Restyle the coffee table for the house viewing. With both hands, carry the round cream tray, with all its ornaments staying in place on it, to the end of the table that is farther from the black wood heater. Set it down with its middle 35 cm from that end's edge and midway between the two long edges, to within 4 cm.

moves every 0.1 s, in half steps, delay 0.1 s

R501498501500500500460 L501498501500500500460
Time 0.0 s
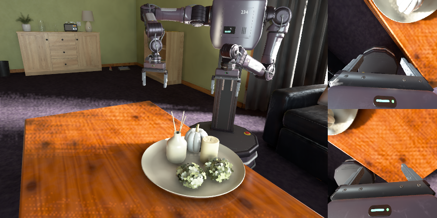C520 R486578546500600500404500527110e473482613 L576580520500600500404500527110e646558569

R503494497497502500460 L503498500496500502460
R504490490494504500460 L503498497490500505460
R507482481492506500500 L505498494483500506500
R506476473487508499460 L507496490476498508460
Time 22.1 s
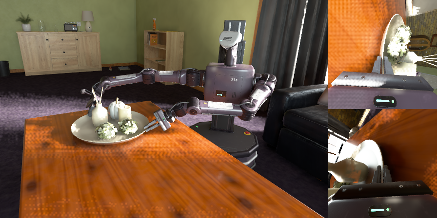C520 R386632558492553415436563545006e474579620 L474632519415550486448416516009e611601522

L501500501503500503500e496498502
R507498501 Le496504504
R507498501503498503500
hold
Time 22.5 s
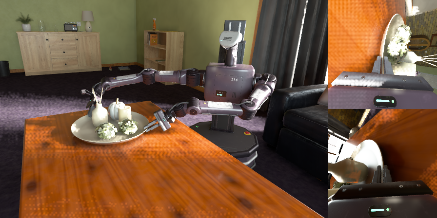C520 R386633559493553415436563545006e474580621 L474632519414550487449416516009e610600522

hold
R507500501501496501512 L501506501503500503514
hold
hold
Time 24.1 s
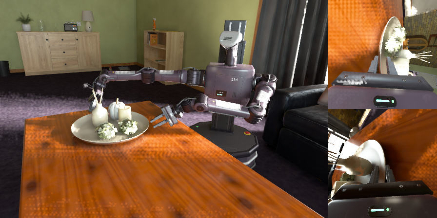C520 R387624568493553416435562544018e473577614 L485623520414549487450415515023e619603517

R525452521e501480493 L534456510e513514498
R524470512e502486504 L526474508e507514501
R516486507 L514488505
R509496503
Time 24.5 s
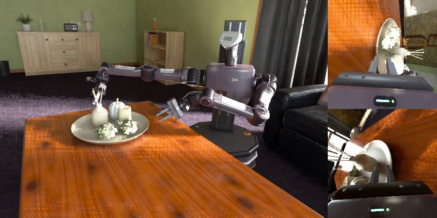C520 R392615572493553416435562545018e473572611 L492615522414549487450415515023e623606516

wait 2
R504496501
hold
L503496500
L501494499
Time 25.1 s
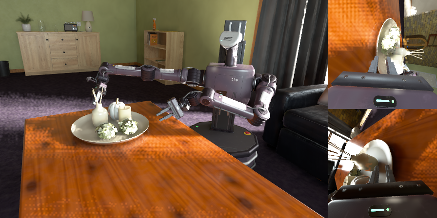C520 R392615572493553416435562544018e473572611 L492615522414549487449415515023e623606516

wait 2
L503498500
hold
R502492504497500503540 L508494500500500500540
R500482511492500503540 L521488498500500500540
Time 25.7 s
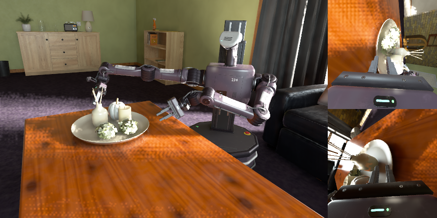C520 R392615572493553416435562544018e473572611 L492615522414549487449415515023e623605515

R499468518486500503540 L538482495500500500540e520524502
R498456526480500506540 L555474491500500500540e527534503
R497448530476500508540 L565470490500500500540e528536505
R495448531475500506540 L568468490500500500540e528528502
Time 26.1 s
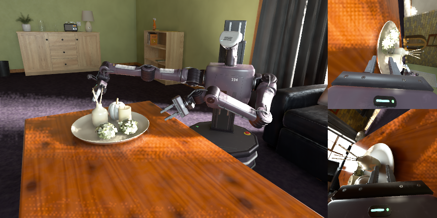C520 R391609576492544411433564538028e473572612 L500611521414549487449415515042e628610515

R497452527478500506540 L561472491500500500540
R498462523482500505540 L548478493500500500540
R500474517487500505539 L532484495
R503486508 L516492498
